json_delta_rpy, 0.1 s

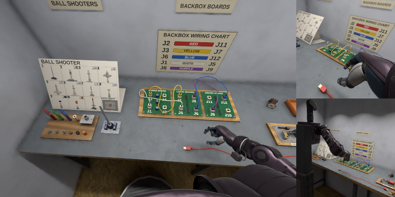R 276 -310 955, 18 45 -87, 98 -10 15, 17, tips 13 19 105, 13 60 105, 6 36 63, -8 34 55, -18 32 50. Base. Camera 121 -18 1526, 58 -11 -81, -19 -98 0

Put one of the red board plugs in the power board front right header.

{"arm": {"position": {"x": -4.5, "y": 2.8, "z": -11.3}, "rotation": {"roll": 2.2, "pitch": 1.3, "yaw": -1.7}}}
